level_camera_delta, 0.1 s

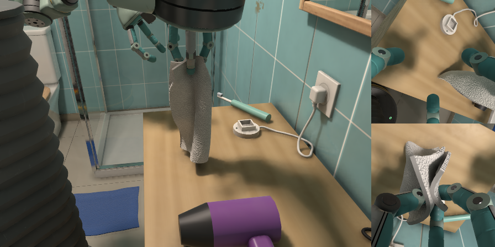R 6 219 605, 0 100 0, -1 0 100, 7, tips 0 -8 146, 10 6 147, -9 11 146. L -66 232 790, 63 77 -15, 74 -64 -18, 75, tips 0 46 147, 40 -23 147, -40 -23 147. Camera 1288, -1 51 86, 100 2 0

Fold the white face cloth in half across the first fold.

R495510487498503501534t500534474i462477461m534474464 L500500500500500500501t500500500i500500500m500500500
